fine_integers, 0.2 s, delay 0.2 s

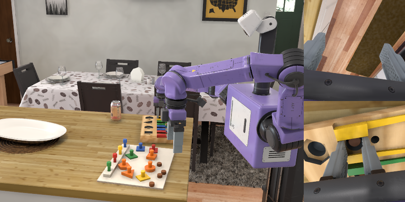R 328 -721 55, 0 0 -100, -99 15 0, 28. L 441 225 304, 0 0 -100, 0 100 0, 94. Base. Camera 659 1235 757, -13 -95 -29, -99 13 2
32846,-72132,5502,-20501,23767,-43,2765,44112,22489,30386,-2,31414,8,9400,0,0,0

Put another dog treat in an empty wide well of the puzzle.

34072,-65087,8307,-20506,23777,-38,2765,44095,22530,30380,-8,31410,4,9400,-11,0,-4
